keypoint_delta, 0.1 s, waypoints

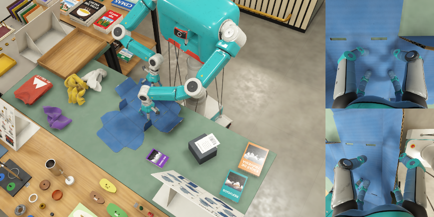R -197 1446 1150, -25 94 -22, 97 25 -4, 79, tips 0 -45 123, 48 0 123, 0 48 123, -44 0 123. L -205 1486 982, 0 100 0, -1 0 -100, 65, tips 0 41 123, 39 0 123, 0 -37 123, -37 0 123. Base. Camera 1501, -7 82 57, 100 8 0

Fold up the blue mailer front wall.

R466485466563527526493493530t500514498i476500497m500476496r520500496 L502510499500500490500501508t500501500i500500501m500492502r490500501 B499500500
